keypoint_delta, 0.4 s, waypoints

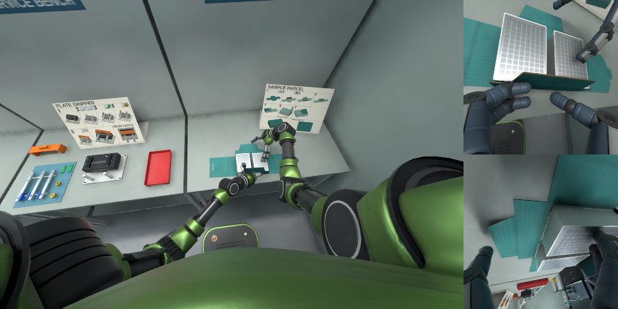R 166 845 514, -43 86 -28, 33 -14 -93, 126, tips 0 -84 140, 12 84 141, -12 83 142. L 106 834 352, 22 78 59, 96 -28 1, 26, tips 0 22 129, 12 -22 131, -12 -21 130. Base. Camera 892, 0 87 50, 100 0 0

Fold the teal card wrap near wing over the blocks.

R500504496498496505498502504t500500500i500492504m500500500 L488485558495532447531524443t500488494i500510496m500508497 B500500500
